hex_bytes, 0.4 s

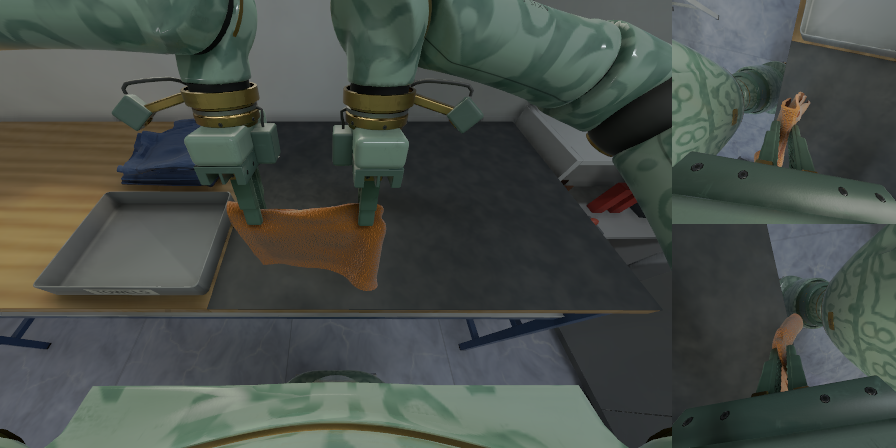R 41 249 194, 0 97 -26, 0 -26 -97, 9. L -112 249 197, 0 97 -26, 0 26 97, 13. Base. Head 0 55. Camera 473, 0 82 57, 100 0 0

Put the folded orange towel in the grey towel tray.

8047FF800800800800F577FC801800800800800EDE800A2A800800800
